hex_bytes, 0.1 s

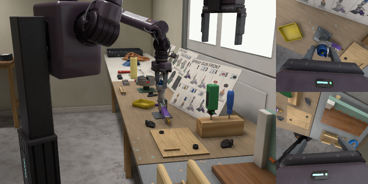R 239 64 834, 0 100 0, 56 0 -83, 110. L 116 340 1417, 0 100 0, 55 0 -84, 51. Base. Camera 505, 0 26 97, 100 1 0

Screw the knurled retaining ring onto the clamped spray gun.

80080080080080080000080380180F8078007FC9BF800800800
